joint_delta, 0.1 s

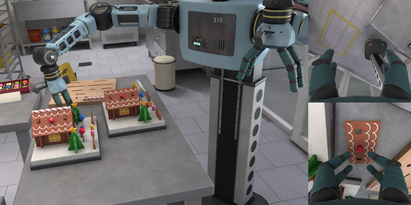R joints 99 58 -123 70 -72 78 -66, 486 -436 51, -17 5 -98, -31 -95 0, 37, tips 19 -27 131, 19 26 131, -19 26 131, -19 -26 131. L joints 108 80 -78 120 -71 114 -45, 358 327 301, 0 0 -100, 0 -100 0, 112, tips 19 66 131, 19 -66 131, -19 -66 131, -19 66 131. Torso joints 674. Base. Camera 1050 604 563, -66 -63 -41, -68 73 -4

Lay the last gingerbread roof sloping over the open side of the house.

R494501501499501491495501t500500500i500500500m500500500r500500500 B500500500
